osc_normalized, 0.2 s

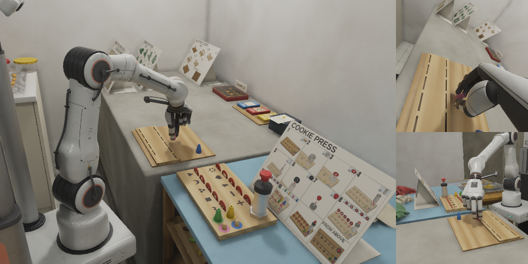R 578 236 880, 0 1 -100, 71 71 1, 11, tips 22 49 176, 33 81 177, 9 83 177, -14 58 81, -31 59 73. Base. Camera -196 -792 1520, 60 67 -44, 76 -65 6

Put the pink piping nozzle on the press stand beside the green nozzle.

[-0.001, 0.002, 0.007, 0.000, 0.000, 0.000, 1.00, 0.000, 0.000, 0.000, 0.000, 0.000, 0.000, 0.000, 0.000, 0.000, -0.005, 0.011, -0.008, -0.003, 0.006, -0.004, 0.000, 0.000, 0.000]
